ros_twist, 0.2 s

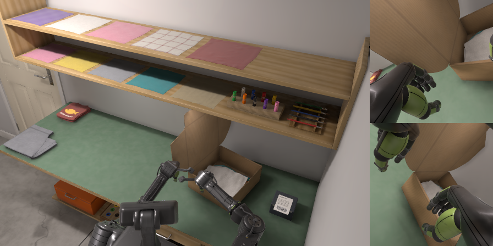R 601 83 188, 13 0 -99, 92 38 12, 28, tips 14 26 124, 21 69 125, 4 69 125, -12 69 122, -27 71 109. L 599 235 193, 14 4 -99, -90 -40 -15, 28, tips 15 -25 124, 21 -68 126, 3 -68 125, -13 -69 121, -28 -71 109. Base. Camera -433 -356 1384, 72 38 -58, 47 -89 0

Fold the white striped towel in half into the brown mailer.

right_twist: {linear: {x: -0.002, y: -0.003, z: 0.001}, angular: {x: 0.00, y: 0.00, z: 0.00}}
right_gripper: {position: 0.028}
right_thumb: {thumb_x: 0.000, thumb_y: 0.000, thumb_z: 0.000}
right_index: {index_x: 0.000, index_y: 0.000, index_z: 0.000}
right_middle: {middle_x: 0.000, middle_y: 0.000, middle_z: 0.000}
right_ring: {ring_x: 0.000, ring_y: 0.000, ring_z: 0.000}
right_little: {little_x: 0.000, little_y: 0.000, little_z: 0.000}
left_twist: {linear: {x: -0.001, y: -0.003, z: 0.001}, angular: {x: 0.00, y: 0.00, z: 0.00}}
left_gripper: {position: 0.028}
left_thumb: {thumb_x: 0.000, thumb_y: 0.000, thumb_z: 0.000}
left_index: {index_x: 0.000, index_y: 0.000, index_z: 0.000}
left_middle: {middle_x: 0.000, middle_y: 0.000, middle_z: 0.000}
left_ring: {ring_x: 0.000, ring_y: 0.000, ring_z: 0.000}
left_little: {little_x: 0.000, little_y: 0.000, little_z: 0.000}
cmd_vel: {linear: {x: -0.002, y: -0.006}, angular: {z: 0.00}}
